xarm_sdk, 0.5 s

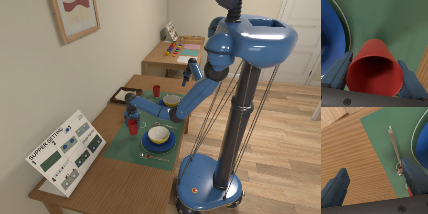R 302 -531 901, 22 -11 -97, 22 97 -6, 92. L 572 140 863, 1 1 -100, 100 -5 1, 74. Base. Camera 126 1085 1719, 21 -80 -56, -97 -25 -1
right.set_servo_cartesian([301.7, -531.0, 901.5, -176.6, 13.7, 168.3])
right.set_gripper_position(832)
left.set_servo_cartesian([572.2, 139.6, 863.4, 179.7, -0.5, 87.3])
left.set_gripper_position(669)
base.move(0.0, 0.0, 0.0)

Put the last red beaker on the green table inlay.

right.set_servo_cartesian([301.5, -531.0, 901.5, -176.6, 13.7, 168.3])
left.set_servo_cartesian([570.4, 51.4, 853.7, 179.8, -0.3, 88.9])
left.set_gripper_position(635)
base.move(0.2, 0.1, 0.0)
